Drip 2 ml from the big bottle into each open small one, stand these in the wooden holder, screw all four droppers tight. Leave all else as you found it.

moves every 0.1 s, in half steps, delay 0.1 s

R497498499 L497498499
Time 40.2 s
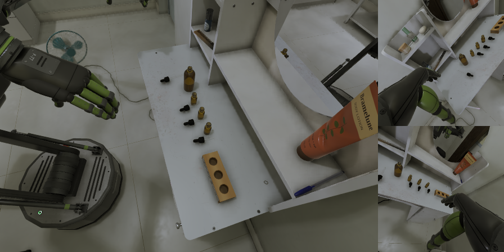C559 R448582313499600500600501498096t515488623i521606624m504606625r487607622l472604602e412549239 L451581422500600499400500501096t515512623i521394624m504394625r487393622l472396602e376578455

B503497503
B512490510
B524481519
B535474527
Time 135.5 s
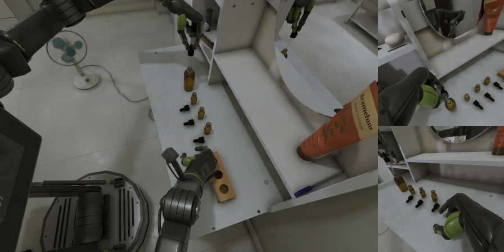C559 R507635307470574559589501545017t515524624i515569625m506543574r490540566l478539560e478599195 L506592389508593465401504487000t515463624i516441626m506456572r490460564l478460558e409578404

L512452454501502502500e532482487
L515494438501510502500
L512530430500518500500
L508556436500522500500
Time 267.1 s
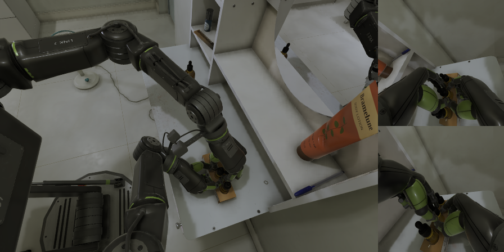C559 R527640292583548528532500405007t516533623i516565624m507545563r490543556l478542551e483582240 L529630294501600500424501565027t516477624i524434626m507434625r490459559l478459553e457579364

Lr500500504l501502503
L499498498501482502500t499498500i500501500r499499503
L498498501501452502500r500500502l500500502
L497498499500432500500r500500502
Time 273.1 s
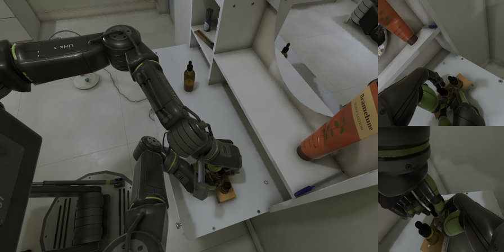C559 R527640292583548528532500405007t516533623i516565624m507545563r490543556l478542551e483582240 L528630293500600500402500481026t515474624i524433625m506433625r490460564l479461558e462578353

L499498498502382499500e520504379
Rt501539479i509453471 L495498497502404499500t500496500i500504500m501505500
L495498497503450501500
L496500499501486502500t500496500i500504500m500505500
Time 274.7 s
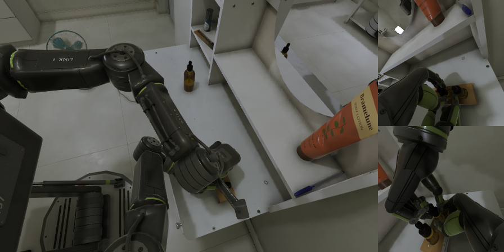C559 R527640292583548529532500405007t516533623i516565624m507545563r490543556l478542551e483582240 L528630293500600500412500452015t516469624i523439625m507440626r491460560l479460554e463578348

L500500500498614501500t500488497i500505499r499499497l500499498e470508586
L499500498498606501500m500506498l500499498e475496563
L499500498497592499500i499506498
L499500498497580499500r500499499l500499499
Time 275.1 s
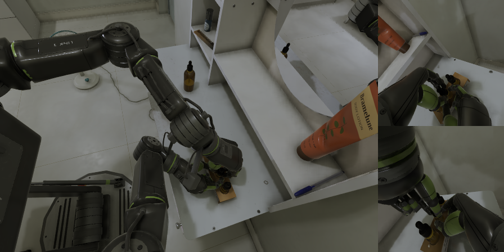C559 R527640292583548528532500405007t516534623i516565624m507545563r490543556l478542551e483581240 L528630293500600501403500523014t516469624i524439626m506440626r490459557l479459552e459578360

L501500497498566501500t500493498i499504499m500504498
L499500498498538501500t500498499i500501500m500501499r500500501
L499498498t500501500i500498500m500498500r500501501l500501501
Lt500503500i500496500m500496500
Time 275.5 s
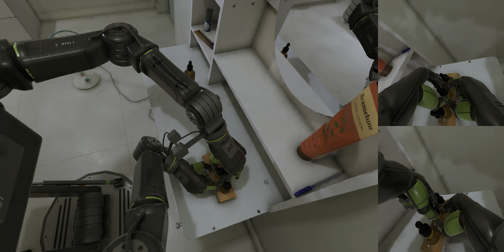C559 R527640292583548528532500405007t516534623i516565624m507545563r490543556l478542551e483582240 L529630293500600499424500565016t516470624i524438626m507440625r490459557l478458551e458581363

Lt500505500i500494500m500492500r500500501
Lt499505500r500500504l501501504
Lt499502500m500497500r500501504
Lt499499500r500502503l500500502
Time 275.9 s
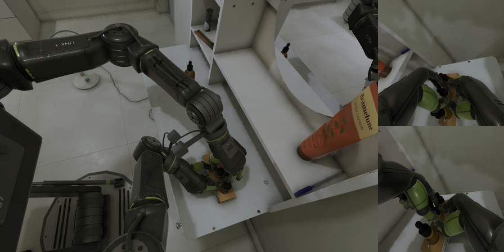C559 R527640292583548528532500405007t516534623i516565624m507545563r490543556l478542551e483582240 L529630293500600499424501565027t516475624i524433626m507432625r490459559l478460553e458581363

L497500499502490499500r500501503l500500502
L497500499502462499500
L498498501500434500500r500500502
L500496500500420500500r500500502l500500502
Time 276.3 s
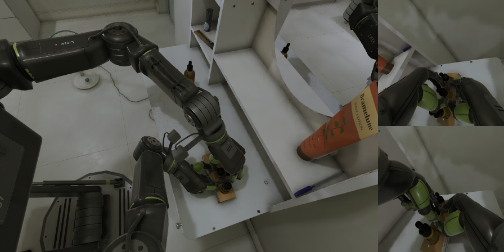C559 R527640292583548528532500405007t516534623i516565624m507545563r490543556l478542551e483582240 L528631293500600500417500555026t515474625i524432626m507432625r490461564l478460557e458580363

L499496498502410499500
L499498496502400499500r500499501
L499498498500392500500r500499501
L497498499500386500500l501501501
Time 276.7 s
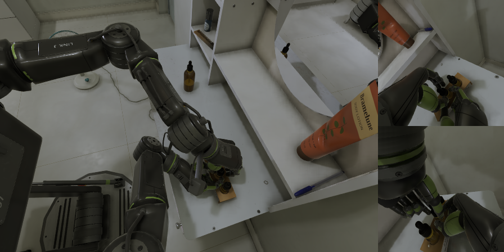C559 R527640292583548528532500405007t516534623i516565624m507545563r490543556l478542551e483582240 L528631293500600499402500481026t515474624i524432626m507432625r490460566l478460559e462578351

L497498497502382499500e522502389
L497496497503388501500t500495500i500505500m500505500
L497496497503426501500i500506500
Lt500495500i500506500m500505500
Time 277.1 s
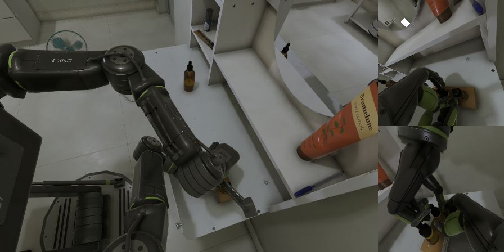C559 R527640292583548529532500405007t516533623i516565624m507545563r490543556l478542551e483582240 L528630293500600499447500415021t515472625i524435626m507435625r490460566l479461560e466579330

L496500501t500500499i500506500m500505500
Li500504500m500505500
Lt500497499i500502499m500501499
Lt501491499i499503499m500501499r500500499l500500499
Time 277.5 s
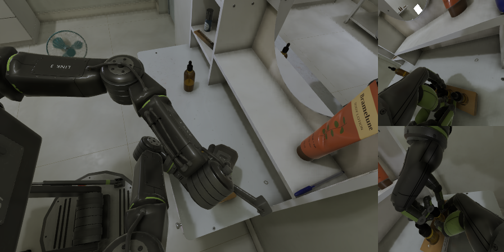C559 R527640292583548528532500405007t516534623i516565624m507545563r490543556l478542551e483582240 L528630293500600500451500413017t515472624i524440626m507440626r490460566l479461560e466579329

Lt501487497i499504498m499503498r500500497l500500497
L498498501500504500500t501487497i499506498m499505498l501500497
L500498500500538500500i499507498r500500497
L501500502500576500500r500500497l501499497e493488580
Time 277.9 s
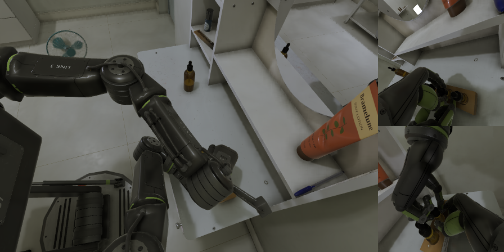C559 R527640292583548528532500405007t516533623i516565624m507545563r490543556l478542551e483582240 L528631293500600500450500413014t515469624i524439626m506439625r490460564l479461557e466579330

Rt506543475i509455474 L499500503500596500500m500505498r500500497
L499498503498602501500t500488497r500500497l500500498
L500498500498602501500r500500497l500500498
L500498500500596500500e476500573
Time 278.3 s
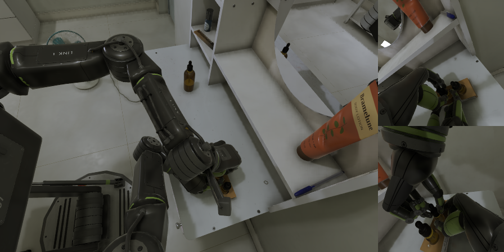C559 R527640292583548528532500405007t516534623i515565624m507545563r490543556l478542551e483582240 L528631293500600500404500471014t516469624i524439626m506440625r490460560l479460554e462578353

L500498500499562498500
L499498498497524499500t496489496i498508497m500503499r500499498l500499499
hold
L499498498500502500500
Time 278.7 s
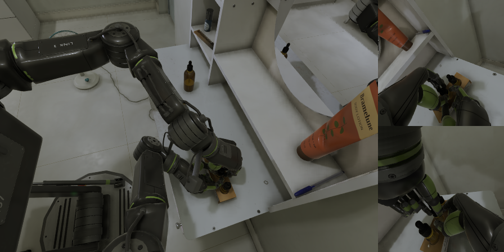C559 R527640292583548528532499405007t517534623i515565624m507545563r490543556l478542551e483582240 L528630293500600500400500508013t519468624i524438626m506441625r491460557l479460552e460578359

Lt494489497m501502499r499499499l500499499
hold
Lt493489497r499498499
Lt495493498i499505499m500501500r500499500
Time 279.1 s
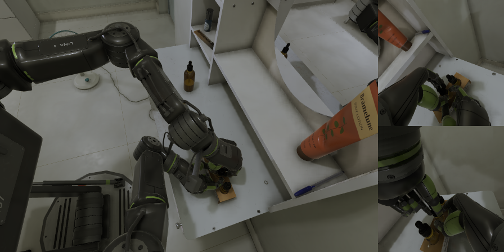C559 R527640292583548528532499405007t517534623i515565624m507545563r490543556l478542551e483582240 L529630293500600500400500508014t518469624i524439626m506441625r490459556l478458551e460578359

Lt499498500i500501500r500501500
Lt501501500i500499500m500499500
Lt501503500i500497500m500497500
Lt500505500i500495500m500495500
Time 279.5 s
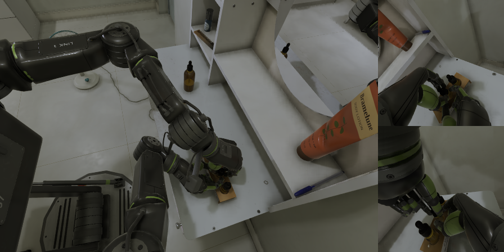C559 R527640292583548528532499405007t517534623i515565624m507545563r490543556l478542551e483582240 L529630294501600500400500508017t519470625i524437626m506440625r490459556l478458551e460578359

hold
Lt498501500m500496500r500500503l501502502
Li500499499m500497500l501503503
Lt497500499r500500507l500501505
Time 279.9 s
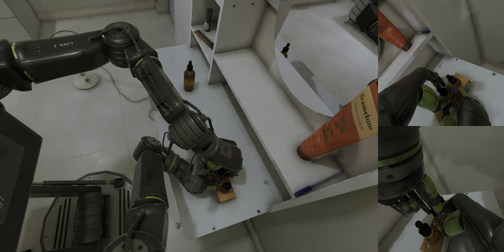C559 R527640292583548528532499405007t517534623i515565624m507545563r490543556l478542551e483582240 L529630293500600500400500509025t518474625i524432626m506434625r490459558l479460552e460578359

Lt498500500l500501504
L499498498500486500500m500499500r500501503
L499500498500448500500r500500502l500500502
L499502498500416500500r500500502
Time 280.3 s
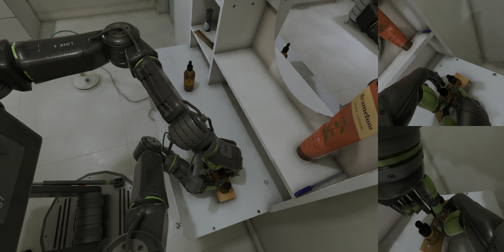C559 R527640292583548528532499405007t516534623i515566624m507545563r490543556l478542551e483582240 L529631293500600500400500499026t516474625i524432625m506433625r490460564l479461557e461578355

L499500496500402500500l501500502e526496415
L499498496502398499500l501500502
L497496499502396499500r500500501
L496498499503410501500t499494499i500504500m500504500
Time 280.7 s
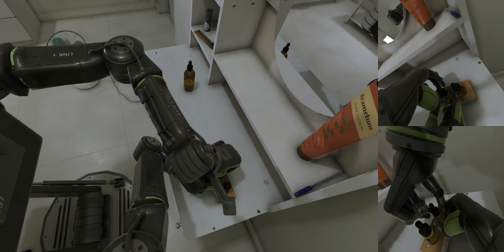C559 R527640292583548528532499405007t517534623i515566624m507545563r490543556l478542551e483582240 L529631293500600499420500440026t516474625i524432625m506432625r490460566l479461559e465578342

L497498499503450501500
L497498499502484499500t500495500i500504500m500504500
Lt500502500i500504500m500505500
Li500504500
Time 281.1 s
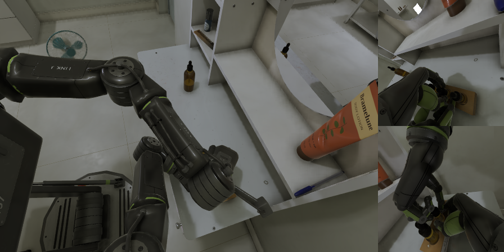C559 R527640292583548528532500405007t517534623i515565624m507545563r490543556l478542551e483582240 L528631293500600500452500412018t515470624i524436625m506436625r490460566l479461560e466580329

Li500505500m500505500
Lt501498500i500501500m500501500
Lt502485496i499505498m500506497r500500498l500500498
Lt503474491i498510495m499511494r500500497l500500497
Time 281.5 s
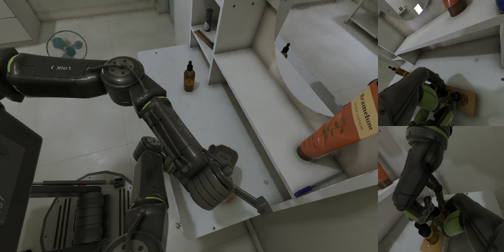C559 R527640292583548528532500405006t517534623i515566624m507545563r490543556l478542551e483582240 L528631293500600500452500412017t515472624i524439626m506440626r490460566l479461560e466580329

Lt503470488i497514494m499514493r500500497
L498498501500504500500t503472489r500500497l501499497
L498498501500518500500i498514495r500500497
L498498501500530500500r500500497l501499498
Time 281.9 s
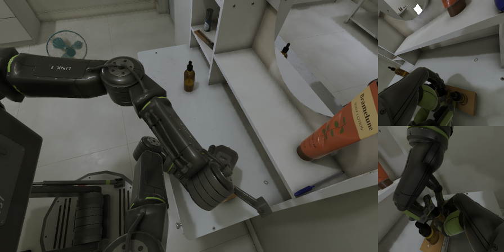C559 R527640292583548528532500405007t516534623i515566624m507545563r490543556l478542551e483582240 L528631293500600500451500413013t514468624i523440625m506441625r490460563l479461556e466580329

L500498500500532500500r500500497l500500498e498490532
L500500500498534501500
L499500498498534501500t501472489r500499497l500500498
L499500498500534500500
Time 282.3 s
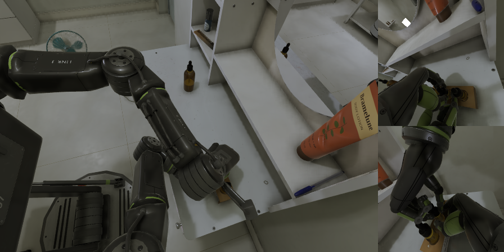C559 R527640292583548528532499405007t517534623i515566624m507545563r490543556l478542551e483582240 L528631293500600500429500429012t518468624i525439625m506442624r490460559l479460553e465578338

L499500498500534500500t498472488i497515494l500499498
L499500498498534501500
L499500498498536501500t496473488m500511494r499499499l500499499
L499500498499532498500
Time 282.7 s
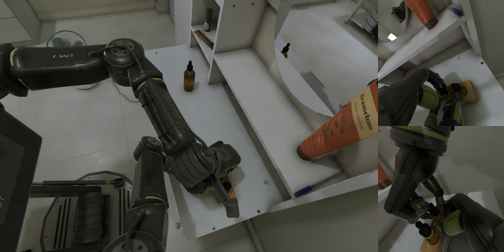C559 R527640292583548528532499405007t518534623i515565624m507545563r490543556l478542551e483582240 L528631293500600500416500446012t520468624i525439625m505443624r490459557l478459551e464578343

L499500498499518498500t494473489i496517494m500510495r500498499
hold
L499500496t492474489i497518493
hold
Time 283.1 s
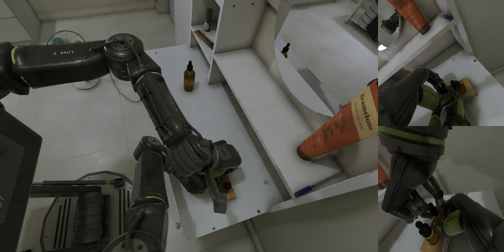C559 R527640292583548527532499405007t518534624i515565624m507545563r490543556l478542551e483582240 L529631293501600500409501459012t521467624i523438626m505443624r490457556l478459551e463578347

hold
L499500498500510500500t490474489
L499500498500524500500e496492518
L499500498498524501500
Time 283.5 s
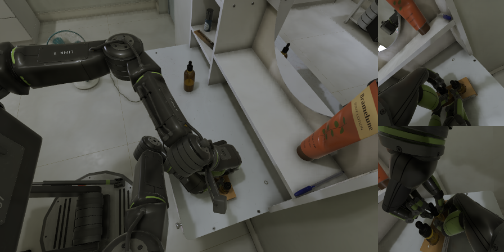C559 R527640292583548527532499405007t518534624i515565624m507545563r490543556l478542551e483582240 L529631293501600501407501463011t520467624i525438625m505443624r490457556l478459551e463578349

hold
hold
hold
Lt495480492i497513495m500506497
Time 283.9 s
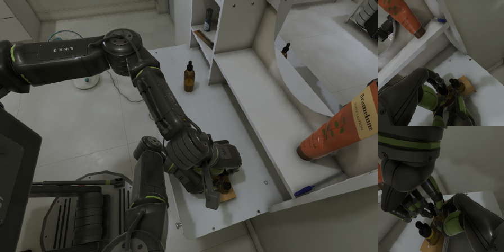C559 R527640292583548527532499405007t518534624i515565624m507545563r490543556l478542551e483582240 L529631293500600500404500471011t516467623i525438625m505444624r490457556l478459551e463577351

Lt498493498i499505499m500502499
Lt500501500i500499500m500499500
Lt500503500i500497500m500496500
Lt499504500i500495500m500495500
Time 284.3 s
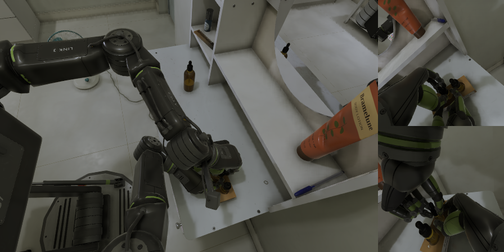C559 R527640292583548528532499405006t518534623i515566624m507545563r490543556l478542551e483582240 L529631293500600500404500471014t517469624i525436626m505443624r490457556l478459551e463577351

Lt499505500i500495500m501491501r500502504l500500503
Li499498500m501491502r500501504l500501503
Lm501495501r500502507l501502506
L498498501502492499500
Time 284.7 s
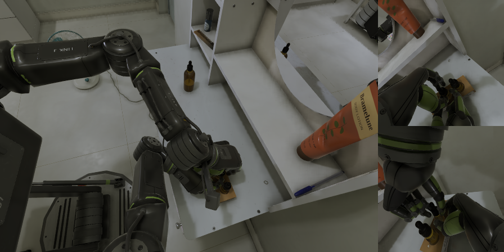C559 R527640292583548528532499405006t518534623i515566624m507545563r490543556l478542551e483582240 L529631293500600500404500471025t516474624i524432626m505434625r490458559l478459553e463577351

L498496501500458500500t499500501r500501505l500500503
Rt502542475 L498492501500420500500r500500502l500500502
L497494499502400499500r500500502
L497496497502404499500e510506399
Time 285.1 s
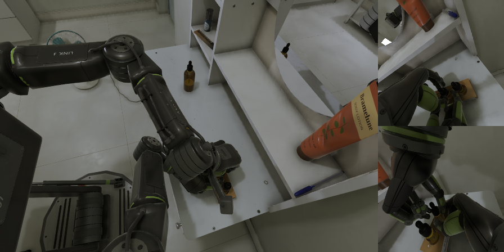C559 R527640292583548528532499405006t517534623i515566624m507545563r490543556l478542551e483582240 L528631294500600499423500436027t515474625i524432626m506432625r490460565l479461558e465579338

L495498497500440500500l500500501
L496498499502478499500
hold
hold
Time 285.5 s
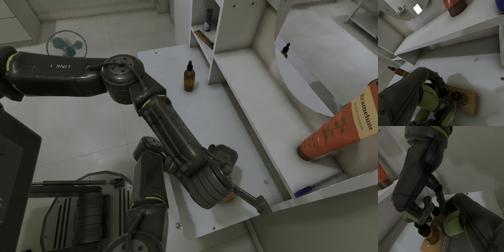C559 R527640292583548528532500405006t517535623i515566625m507545563r490543556l478542551e483582240 L528631293500600500452500412026t515474625i524432626m506432625r490460566l479461559e466579329

L500498500
hold
hold
hold
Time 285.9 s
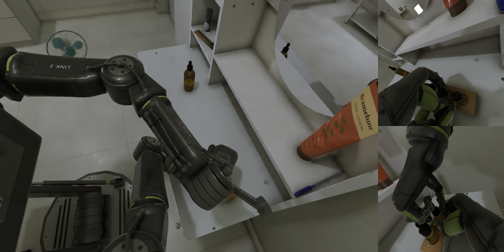C559 R527640292583548528532500405006t516535623i515566625m507545563r490543556l478542551e483582240 L528631293500600500452500412026t515474625i524432626m506432625r490460566l478461560e466579329

hold
hold
hold
hold
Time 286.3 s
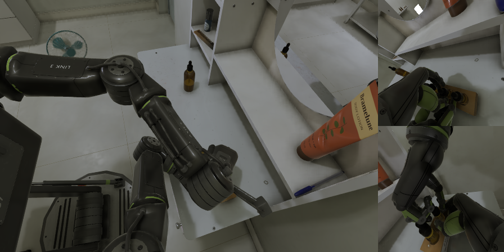C559 R527640292583548528532500405006t516535623i515566625m507545563r490543556l478542551e483582240 L528631293500600500452500412026t515474625i524432626m506432625r490460566l478461560e466579329

Rt505541476
L500498500
L502500499498500501500
L503500497t500494500i500506500m500504500
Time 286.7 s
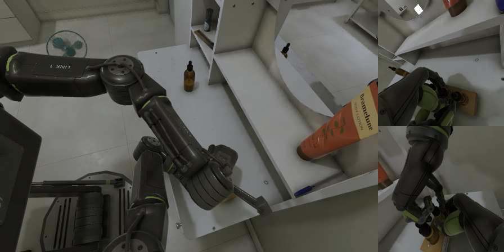C559 R527640292583548528532500405006t517535623i515566625m507545563r490543556l478542551e483582240 L528631293500600500452500412026t515474625i524432626m506432625r490460566l478461560e466579329

hold
Lt500494500i500506500m500504501
Lt500500499i500506499m500504500
Li500506500m500505500
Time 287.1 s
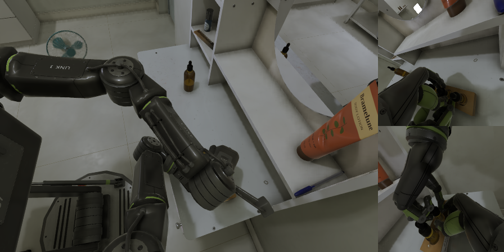C559 R527640292583548528532500405006t517535623i515566625m507545563r490543556l478542551e483582240 L529631293500600499452499412018t514470625i524438626m506437626r490460566l478461560e466579328

Li500501500m500506500
Lm500505500
Lt501492498i499505498m500502498
Lt502481495i498511497m500506496r500500497l500500498
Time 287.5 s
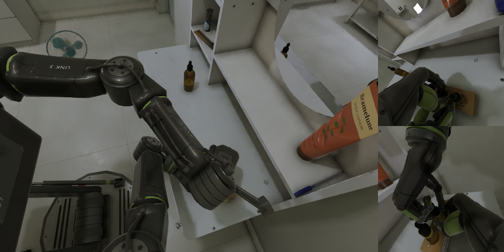C559 R527640292583548528532499405006t517535623i515566625m507545563r490543556l478542551e483582240 L529631293500600500452500412017t514473624i524440626m506441626r490460566l478461560e466579328

Lt503476493i498513496m500509495l501500497
L497498499500508500500r500500497
L498498501500522500500m499510495r500500497l501499498
L498500501500530500500t502478492i497513495m499511495l500500498
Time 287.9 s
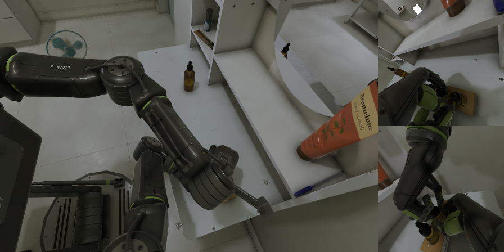C559 R527640292583548528532500405006t517535623i515566625m507545563r490543556l478542551e483582240 L529631293500600500450500414013t515470624i525442626m506441625r490460563l479461557e466579329

L498500501500534500500t502477492r500500497l500500498
L500500500500534500500
L500500500500534500500t501474490i496515494m500511495r500500497l500499498
L499500498500534500500t500471488i496516493m500511494l500499498e496490533
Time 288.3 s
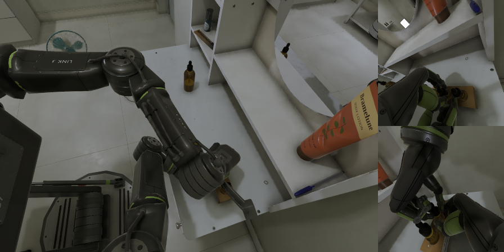C559 R527640292583548528532499405006t517534623i515566624m507545563r490543556l478542551e483582240 L529631293500600500428500430012t517470624i525442626m505442625r491460560l479460554e465579338

L499500498498534501500t499470487i496517492m500511494r499499498l500499498
L499500498498534501500i496518492l500499498
L499500498500534500500t497471488r500499499
L499500498500528500500
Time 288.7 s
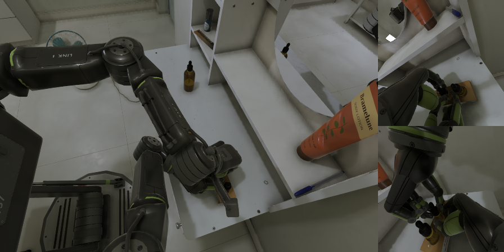C559 R527640292583548528532499405006t518534623i515566624m507545563r490543556l478542551e483582240 L529631293500600500413500451012t520469624i524440626m505443624r490459557l478459552e464577345

Lt494472488i497520492m500510495r500499499
hold
Lt492471488r499499499
hold
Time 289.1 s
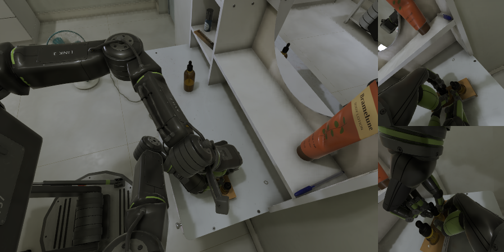C559 R527640292583548528532499405006t518534623i515566624m507545563r490543556l478542551e483582240 L529631293500600500409500459012t521469624i524440626m505443624r490458556l478458551e464578347

L497500499500504500500t491472488r500499499
L499500498500520500500
L499500498498538501500
L497500499498530501500t489472488
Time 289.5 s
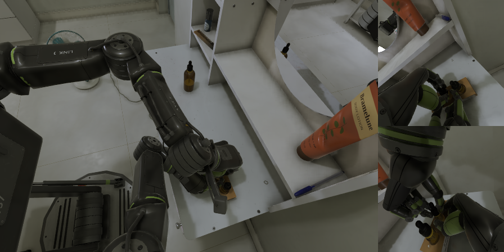C559 R527640292583548528532499405006t518534623i515566624m507545563r490543556l478542551e483582240 L529631293500600500407500464011t521469624i524440626m505443624r490457556l478458551e463578348

hold
L500500500500504500500
Lt490471488i497518493
hold
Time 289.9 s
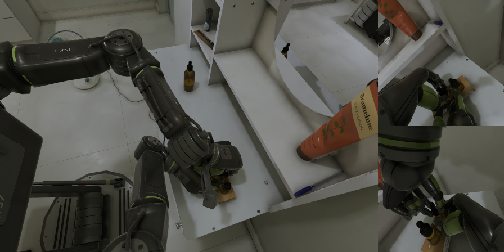C559 R527640292583548527532499405006t519535623i515565624m507545563r490543556l478542551e483582240 L529631293500600500403500477012t519469624i524441626m505443624r490457556l478458551e462578351

Lt489471487i496517493
Lt494482494i496509497m500506498
Rt501541476 Lt499497500i499501500m500501500
Lt501502500i500498500m500499500
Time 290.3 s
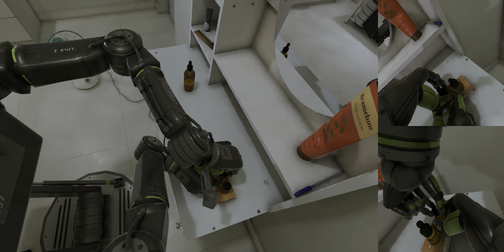C559 R527640292583548527532499405006t519535623i515565624m507545563r490543556l478542551e483582240 L529631293500600500403500477012t518470624i525441626m505443625r490457556l478458551e462578351

Lt500503500i501496500m500496500
Lt498505499i500490499m500491500r500501501l500501501
Lt497504500i499492500m501491501r500503503l501502503
Lt496503500r500502506l501502505
